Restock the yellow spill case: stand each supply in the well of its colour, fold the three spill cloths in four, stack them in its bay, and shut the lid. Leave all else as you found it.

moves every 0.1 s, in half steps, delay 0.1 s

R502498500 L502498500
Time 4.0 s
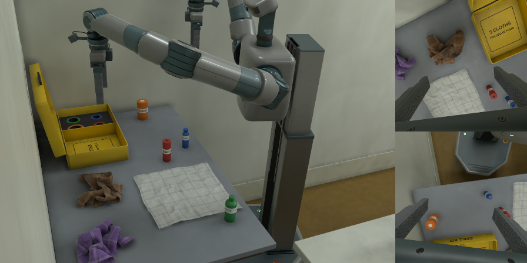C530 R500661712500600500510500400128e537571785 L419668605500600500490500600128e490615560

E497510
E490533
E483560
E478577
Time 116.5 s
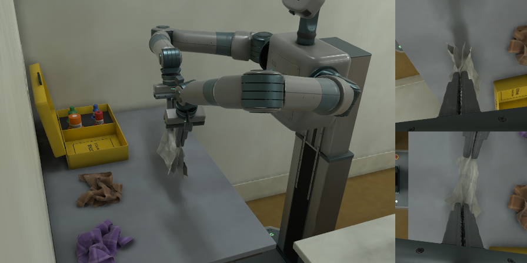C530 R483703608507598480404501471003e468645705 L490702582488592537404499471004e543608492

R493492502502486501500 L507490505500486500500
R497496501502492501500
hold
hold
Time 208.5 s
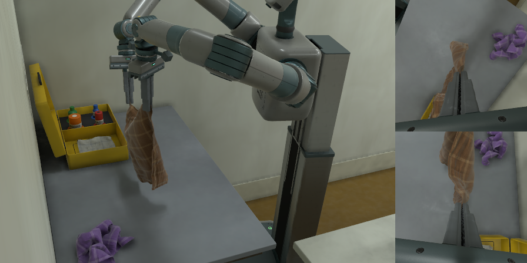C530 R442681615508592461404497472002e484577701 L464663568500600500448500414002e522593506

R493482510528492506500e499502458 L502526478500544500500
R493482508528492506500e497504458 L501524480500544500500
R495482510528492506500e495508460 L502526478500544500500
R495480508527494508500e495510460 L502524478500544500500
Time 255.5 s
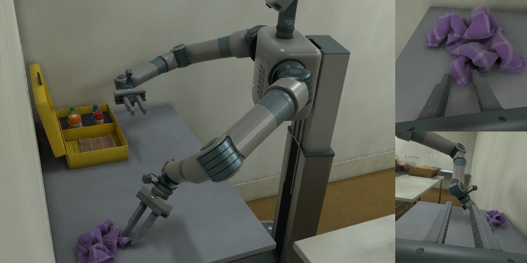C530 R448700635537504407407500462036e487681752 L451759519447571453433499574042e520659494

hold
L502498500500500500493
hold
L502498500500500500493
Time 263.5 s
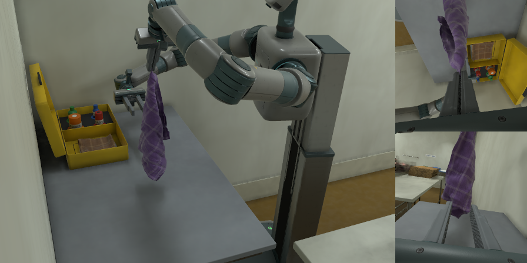C530 R448700635537503407407500462036e486680752 L464638596481587546407500462002e523604499

hold
hold
hold
hold
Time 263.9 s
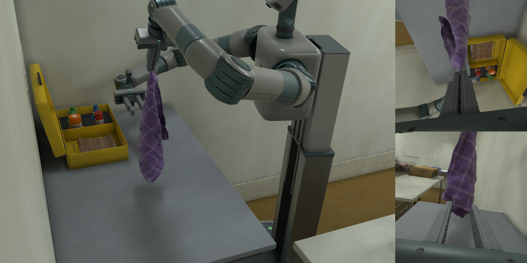C530 R448700635537503407407500462036e486680752 L464638596481587546407500462002e523604499

hold
hold
hold
hold
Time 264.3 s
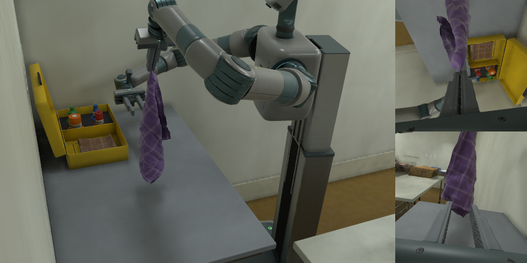C530 R448700635537503407407500462036e486680752 L464638596481587546407500462002e523604499

hold
hold
hold
hold
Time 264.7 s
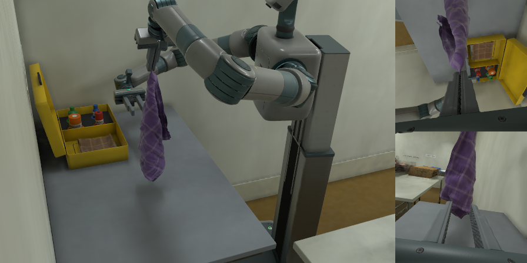C530 R448700635537503407407500462036e486680752 L464638596481587546407500462002e523604499

hold
hold
hold
hold
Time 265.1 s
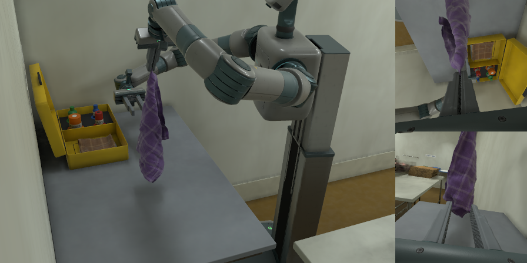C530 R448700635538503407407500462036e486680752 L464638596481587546407500462002e523604499

hold
hold
hold
hold
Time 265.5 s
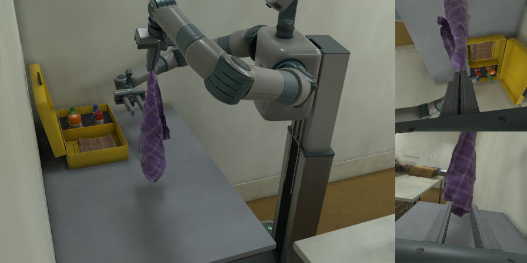C530 R448700635537503407407500462036e486680752 L464638596481587546407500462002e523604499

hold
hold
hold
hold
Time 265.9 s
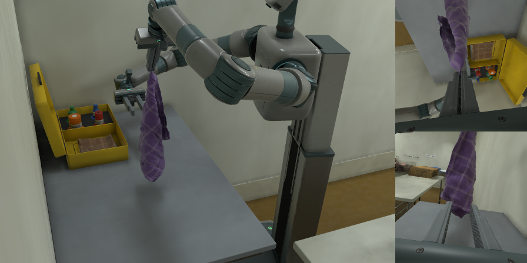C530 R448700635537503407407500462036e486680752 L464638596481587546407500462002e523604499

hold
hold
hold
hold
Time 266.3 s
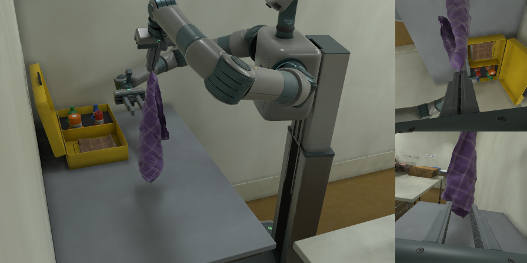C530 R448700635537503407407500462036e486680752 L464638596481587546407500462002e523604499

hold
hold
hold
hold
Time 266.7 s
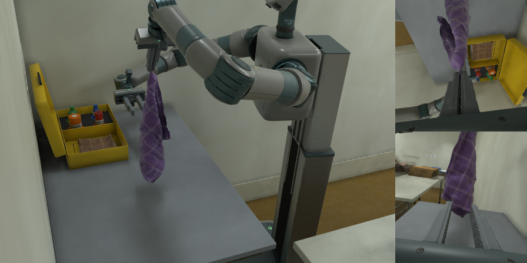C530 R448700635537503407407500462036e486680752 L464638596481587546407500462002e523604499

hold
hold
hold
hold
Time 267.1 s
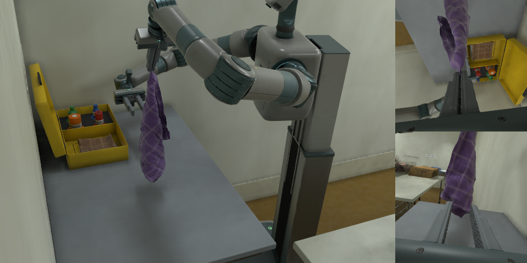C530 R448700635537503407407500462036e486680752 L464638596481587546407500462002e523604499

hold
hold
hold
hold
R504498500500504500500 L500498500500494500500
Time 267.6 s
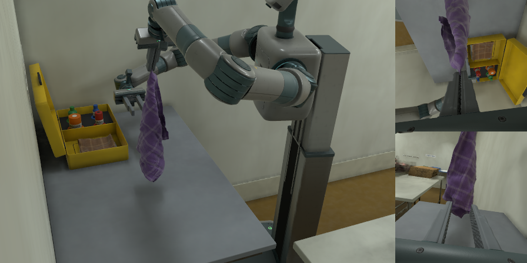C530 R448700635537503407407500462036e486680752 L464638596481587546407500462002e523604499

R504500498500510500500 L498498502500486500500
R506502498500516500500 L496498504500480500500
R506502498500518500500 L494498504500474500500
R508502499500520500500 L494498504500472500500
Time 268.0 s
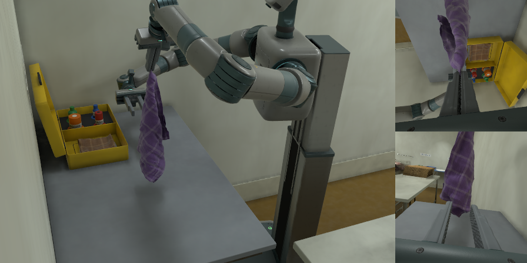C530 R448701635532504405405500468036e488681754 L463638597478587545411500455002e523603499

R506502498500522500500 L492498503500470500500
R508502499500522500500 L492498503500470500500
R508504499500522500500 L492498503500470500500
R508502499500522500500 L492498503500470502500
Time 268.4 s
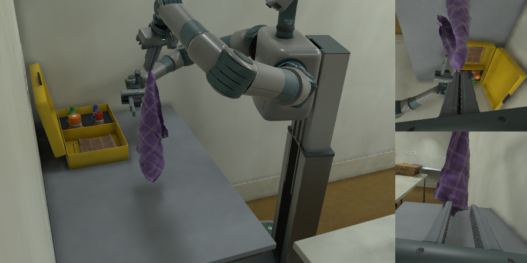C530 R449701635521504402402500479036e493682760 L461638597471587540419500441002e524600500

R508504499500522500500 L492498501500472500500e501476512
R506502498500522500500 L492498501500472502500
R506502498500520500500 L492498501500472500500
R506502500500520500500 L492498501500470500500
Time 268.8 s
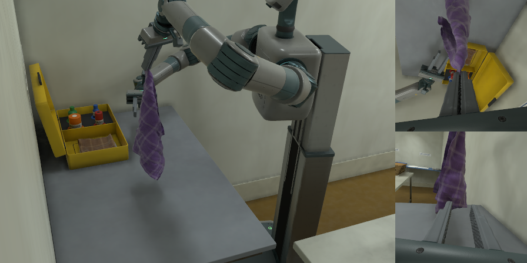C530 R450702634508504400400500492036e498683765 L459638597464587535430500428002e525596501

R508502501500522500500 L492498501500470500500
R508504501500522500500 L492498501500470500500
R508502501500522500500 L494498502500470500500
R508502499500522500500 L494498502500470500500
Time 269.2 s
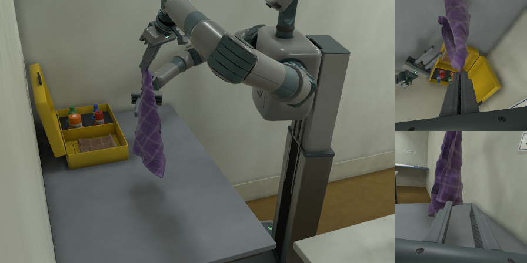C530 R451703635496504400400500504036e503684769 L457638598459587528443500418002e524592504

R508502499500522500500 L494498502500470502500
R508504499500522500500 L492498499500470502500
R506504498500520500500 L492498499500470500500
R506502496500520502500 L492498499500472500500e494472530
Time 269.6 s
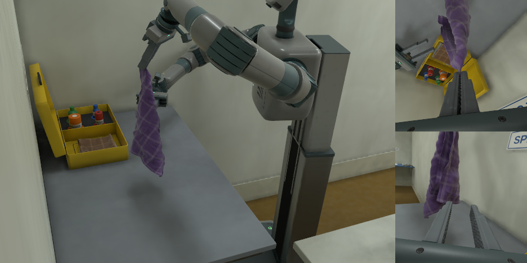C530 R452704634483504401401500517036e508687771 L456638598454586521458500409002e524588507

R506502496500522502500 L492498501500472500500e492472531
R508502495500522500500 L492498501500470500500
R509502493500522500500 L494498502500470500500
R507504490500522500500 L494498500500470500500
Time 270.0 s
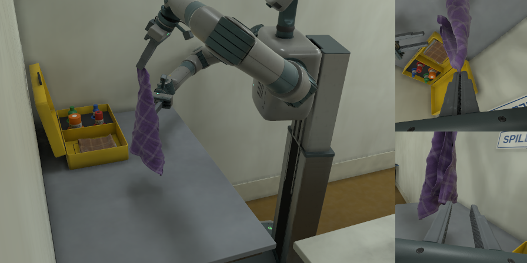C530 R452704634471504404404500529036e511690772 L454638598452587513474500403002e523584512

R505504490500522500500 L492498499498472502500
R505502488500522500500 L492498499498470500500
R507502488500520500500 L492498501500470500500
R507502488500522500500 L492498501500470500500
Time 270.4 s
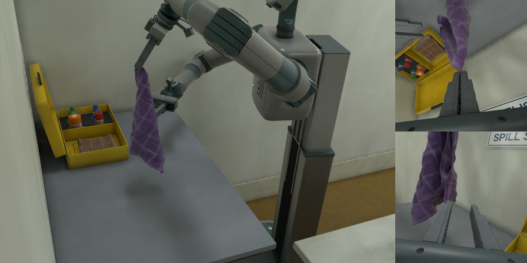C530 R453705632460504409409500540036e514695771 L452638599451587504490500400002e521580517

R507504488500522500500 L492498501500472502500
R507504488500522500500 L492498501500472502500
R505504490500522500500e516546473 L494498502500470500500
R507502488500520500500 L494498502500470500500
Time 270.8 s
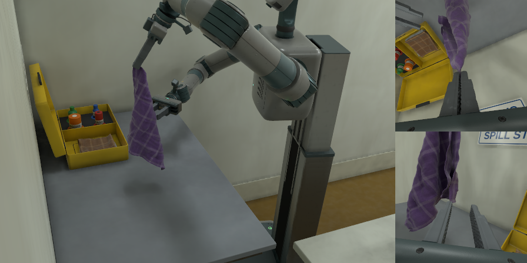C530 R453706631449504414414500551036e517701769 L450638599450587496507500400002e519577523

R507502488500522500500 L494498502500470500500
R507502488500522502500 L494498500500470500500e491482541
R507504490500522500500 L494498502500470500500
R507502490500522500500 L494498500500470500500
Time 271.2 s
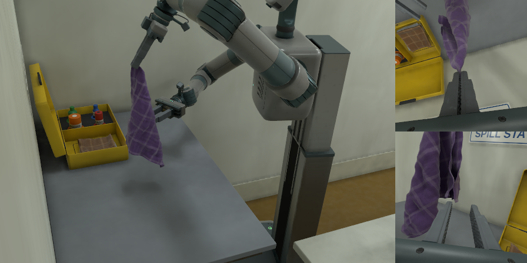C530 R454707629438504421421500562036e519708764 L449638599452587488524500403002e517574529

R507502490500522500500 L494498502500472502500
R507502488500522502500 L492498501500472502500
R507504490500522500500 L494498502500472500500
R507504490500522500500 L494498502500470500500
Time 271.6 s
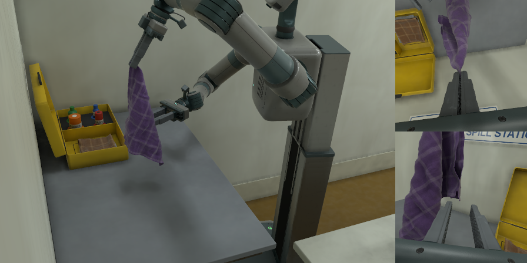C530 R455707627429504430429500571036e521716757 L447638600454587480540500408002e516571536

R509502491500520500500 L496498502500470500500
R507502492500518500500 L496498502500476500500
R506500494500514500500 L498498500500482500500
hold
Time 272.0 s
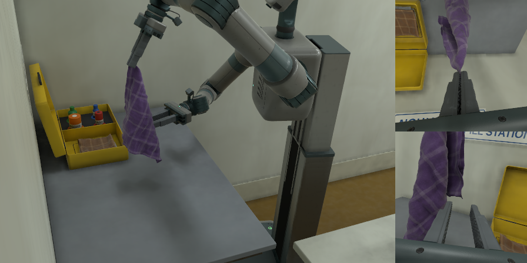C530 R456708626422504438438500578036e524723750 L446638600458587473553500415002e514570543

L502498498500494500500
hold
hold
hold
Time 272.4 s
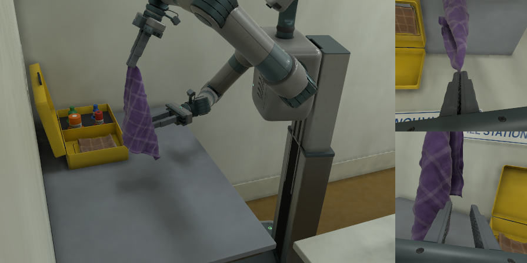C530 R456708626420504440440500580036e525726747 L446638600459587472556500417002e513570544

hold
hold
R500498498 L504500496
hold
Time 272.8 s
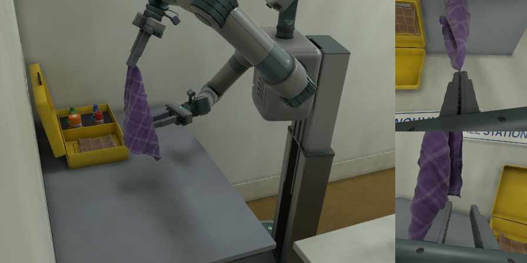C530 R456708626420504440440500580036e525726747 L446638600459587472556500417002e513570544

hold
hold
hold
hold
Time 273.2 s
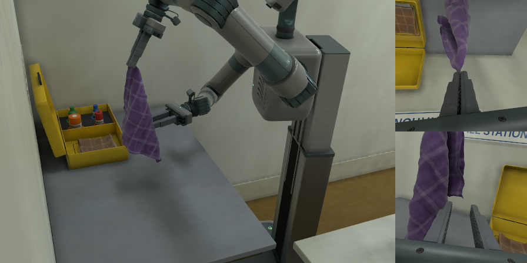C530 R456708626420504440440500580036e525726747 L446638600459587472556500417002e513570544

hold
hold
hold
hold
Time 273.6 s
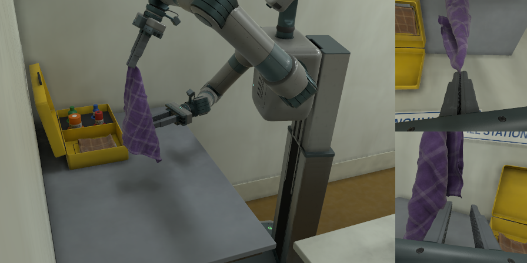C530 R456708626420504440440500580036e525726747 L446638600459587472556500417002e513570544

hold
hold
hold
hold
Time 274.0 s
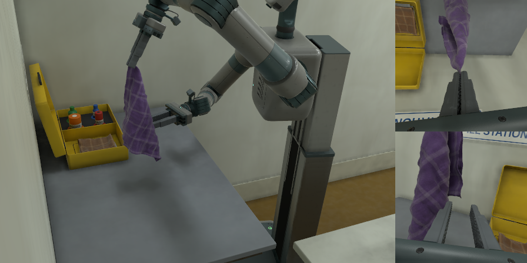C530 R456708626420504440440500580036e525726747 L446638600459587472556500417002e513570544

hold
hold
hold
hold
hold
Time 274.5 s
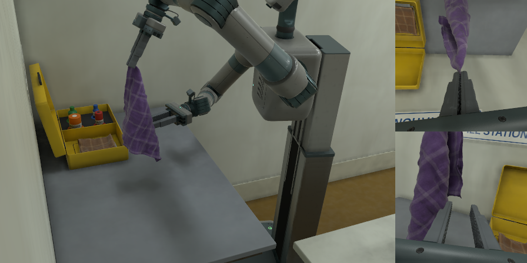C530 R456708626420504440440500580036e525726747 L446638600459587472556500417002e513570544

hold
hold
hold
hold
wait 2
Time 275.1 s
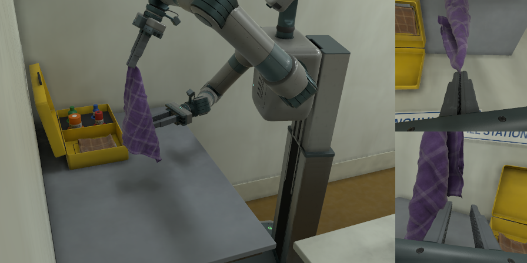C530 R456708626420504440440500580036e525726747 L446638600459587472556500417002e513570544

hold
hold
hold
hold
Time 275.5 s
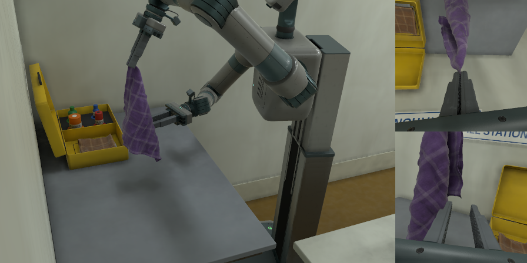C530 R456708626420504440440500580036e525726747 L446638600459587472556500417002e513570544

hold
hold
hold
hold
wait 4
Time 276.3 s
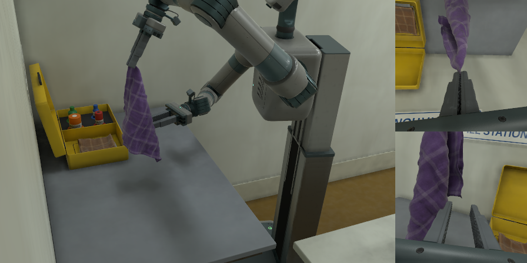C530 R456708626420504440440500580036e525726747 L446638600459587472556500417002e513570544

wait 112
R498498500500492500493
R494496502500482500500
R488494503500470502500
R486494503500464500500 L502498500
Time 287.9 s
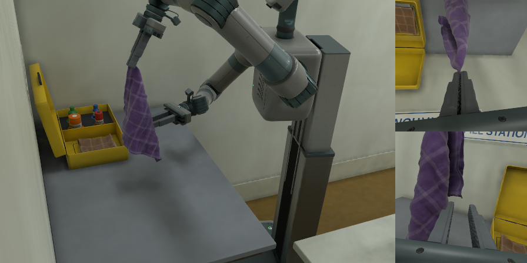C530 R455708626424504436436500576029e524723749 L446638600459587472556500417002e513570544

R484492505500460500500
R484492505500458500500
R483492507500458500500
R485492507500456500500
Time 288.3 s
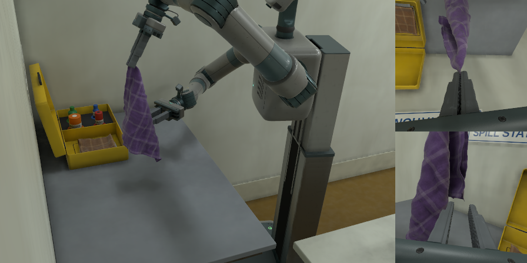C530 R452707626440504420420500560029e518711760 L446638600459587472556500417002e513570544

R485492507500458500500
R485492507500458500500
R486492503500458500500
R484492501500458500500
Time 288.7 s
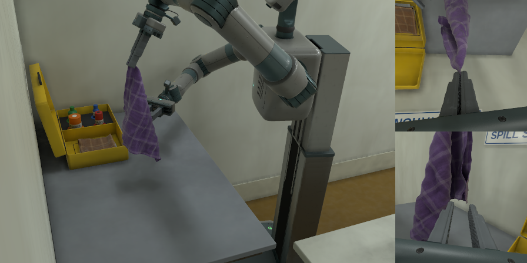C530 R449706628461503408408500539029e511699766 L446638600459587472556500417002e513570544

R484492497500456500500
R484494493502456500500
R485494489502458500500
R485494487502458500500e435460455
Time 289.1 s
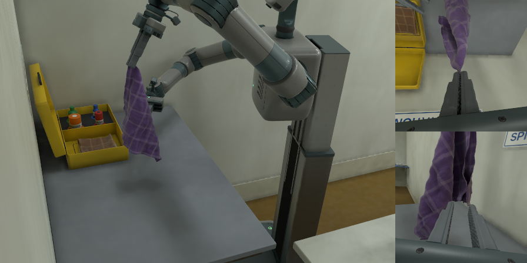C530 R446705627485503401401500515029e503690765 L446638600459587472556500417002e513570544

R487494487500458500500e434468445
R485492487500458500500e435474435
R485494489500458500500e435480427
R485494489502458500500
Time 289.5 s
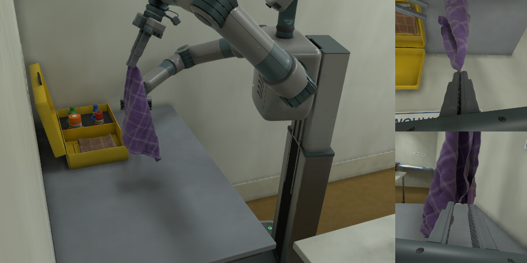C530 R443705626508503400400500492029e492684758 L446638600459587472556500417002e513569544

R485494489502458502500
R487494489502460502500
R489494491500466500500
R492496493500474500500
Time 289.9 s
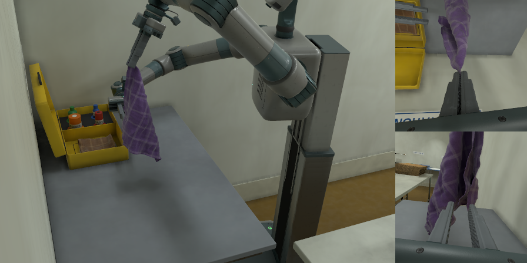C530 R440704624532504405405500468029e482681744 L446638600459587472556500417002e513569544

R496496496500484500500
R500496498
hold
hold
